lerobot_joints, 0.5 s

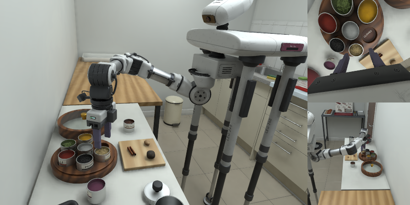R joints 25 109 -86 89 -71 94 -79, 743 199 98, 0 0 -100, -59 -81 0, 60. Torso joints 566. Base. Camera 827 805 485, -37 -85 -38, -93 37 7
{"j1.pos": 25.2, "j2.pos": 109.0, "j3.pos": -86.3, "j4.pos": 89.0, "j5.pos": -70.8, "j6.pos": 93.8, "j7.pos": -79.1, "grip.pos": 54, "t1.pos": 566.1, "forward.pos": 0.0, "left.pos": 0.0, "turn_left.pos": 0.0}

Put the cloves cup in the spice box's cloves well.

{"j1.pos": 41.6, "j2.pos": 110.9, "j3.pos": -78.4, "j4.pos": 104.6, "j5.pos": -66.5, "j6.pos": 95.3, "j7.pos": -78.0, "grip.pos": 70, "t1.pos": 566.0, "forward.pos": -0.2, "left.pos": -0.2, "turn_left.pos": 0.0}
